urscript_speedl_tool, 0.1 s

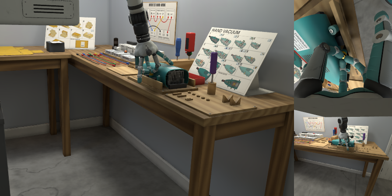R 28 263 1357, 25 96 12, -69 9 72, 7, tips 0 -11 132, 104 -34 136, 7 9 132, -7 9 132, -106 -34 135. Base. Camera 1179, 1 27 96, 100 -4 0

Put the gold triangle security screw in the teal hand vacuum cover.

speedl(in_tool([0.000, 0.000, 0.000, 0.00, 0.00, 0.00]), a=5)
rq_move(247)
set_thumb([0.000, 0.000, 0.000])
set_index([0.000, 0.000, 0.000])
set_middle([0.000, 0.000, 0.000])
set_ring([0.000, 0.000, 0.000])
set_little([0.000, 0.000, 0.000])
set_base([0.000, 0.000, 0.00])
